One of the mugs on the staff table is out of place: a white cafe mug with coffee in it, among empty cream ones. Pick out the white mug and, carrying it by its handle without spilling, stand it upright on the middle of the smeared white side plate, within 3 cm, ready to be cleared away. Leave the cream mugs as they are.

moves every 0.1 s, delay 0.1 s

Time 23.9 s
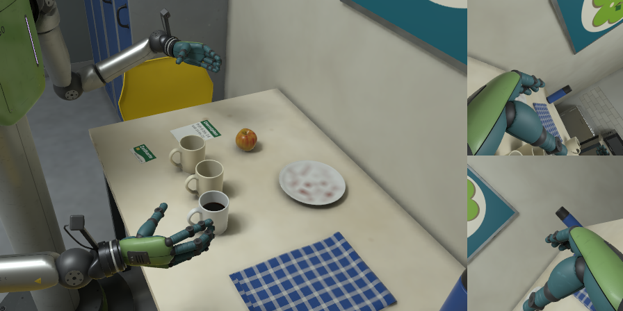C540 R484664399555499583582483446096t515488623i521606624m504606625r487607622l472604602e356659356 L479656548518494402402498482096t515512623i521394624m504394625r487393622l472396602e373691562

hold
R497501503t500506501i500494501m500494500r500494500l500496502
R493503507500500501500t500511501i500489501m500488500r500488500l500491504
R488506511499501503500t500511501i500488501m500488500r500488500
R485509515497502506500t500512500i500488500m500488500r500488500l500496502
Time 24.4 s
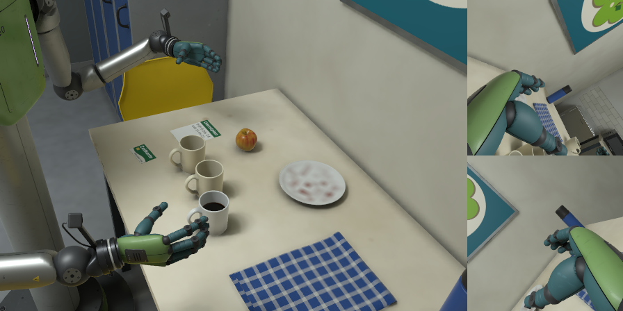C540 R481665402556500583582484445082t515498624i521594626m504595625r488595622l472596606e353660357 L479656548518494402402498482096t515512623i521394624m504394625r487393622l472396602e373691562

R484511517496502509500t500506500i500498500m500498500r500494500l501495503
R485512518495502512500t500513500i500495500m500497500r500495500l501493503
R485513519494503514500t500502500i500498500m500497500r500498500l500492502
R486515520493504515500t500503500i500496500m500495500r500496500l500495501
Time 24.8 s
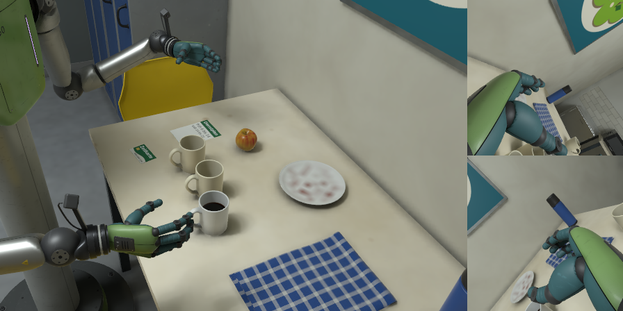C540 R474671410557516580582495443064t515510625i521587626m504590625r488588622l473589609e346664362 L479656548518494402402498482096t515512623i521394624m504394625r487393622l472396602e373691562

R487517520493504516500i500497500m500495500
R488518520493503516500t501514499i500494500m500497500
R490518520493503516500t502530495i500486499m500494499
R493519521493504516500t500502500i500498500m500498500e510514514
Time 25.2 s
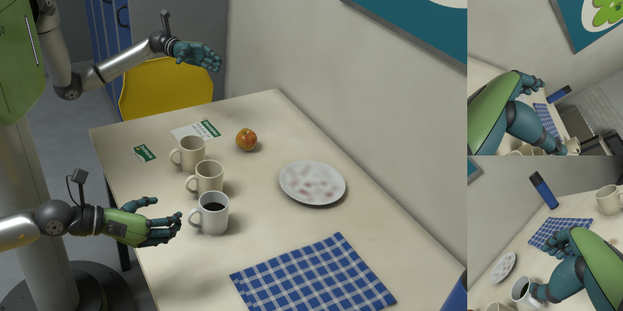C540 R469680419555537575578509438044t516523623i521579625m504584625r488585622l472587609e344672369 L479656548518494402402498482096t515512623i521394624m504394625r487393622l472396602e373691562

R496520522493504516500t499486501i500505500m500501500e516515515
R498521522493503517500
R500521523493503516500m500501500
R502522523493503513500
